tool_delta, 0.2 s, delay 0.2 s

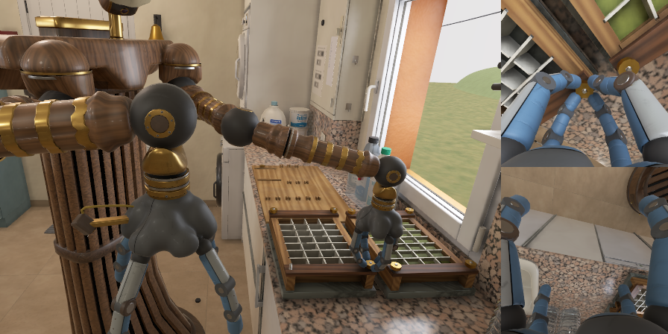R -105 374 411, 0 100 0, 45 0 89, 195, tips 0 -110 179, 109 0 179, 0 109 179, -109 0 179. L 377 584 809, 0 100 0, 98 0 18, 23, tips 0 21 180, 21 0 179, 0 -22 179, -22 0 179. Base. Camera 697, 1 35 94, 100 -4 0

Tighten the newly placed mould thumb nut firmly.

R500500500500500500500r500500500 L499500498500500462505t500503499i502500499m500498499r496500499 B500500500
